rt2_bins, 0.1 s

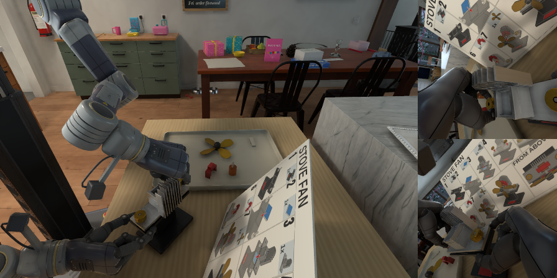R 539 -63 84, 15 97 -18, 99 -16 -1, 29, tips 14 18 124, 14 78 125, 6 45 63, -10 43 56, -22 41 51. L 563 52 122, -12 41 -90, -95 -31 -1, 9, tips 14 -29 124, 15 -62 125, 7 -45 63, -10 -43 56, -22 -42 51. Base. Camera 801 -249 497, -37 74 -56, 90 45 -1

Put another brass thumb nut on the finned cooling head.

0 128 128 128 128 128 128 220 128 128 128 128 128 128 128 128 128 128 128 128 128 128 128 128 128 126 128 128 128 255 128 131 129 128 126 129 128 128 128 128 128 128 128 128 128 128 128 128
